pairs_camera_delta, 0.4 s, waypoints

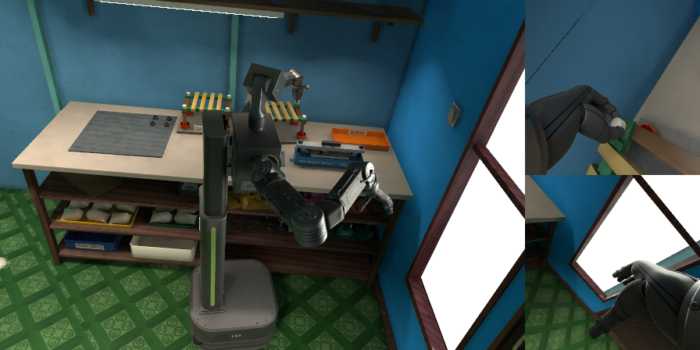R 401 121 1422, -8 80 59, 99 -2 17, 81, tips 13 -10 103, 18 89 104, 3 90 105, -11 90 102, -24 88 86. L 210 -442 2316, -8 80 60, -37 53 -76, 15, tips 12 -23 105, 18 -50 106, 4 -52 106, -11 -44 102, -23 -45 92. Base. Camera 1184, 8 -80 -59

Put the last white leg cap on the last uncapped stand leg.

R: position x=+0 y=+0 z=+0 | L: position x=+1 y=+0 z=+2 rotation rx=-0.6 ry=+0.5 rz=-0.8 grip=-15 thumb thumb_x=+1 thumb_y=-8 thumb_z=-1 index index_x=+0 index_y=+7 index_z=-2 middle middle_x=+0 middle_y=+1 middle_z=+0 ring ring_x=+0 ring_y=+0 ring_z=+0 little little_x=+0 little_y=+0 little_z=+0 | base forward=+0 left=+0 turn_left=+0.0
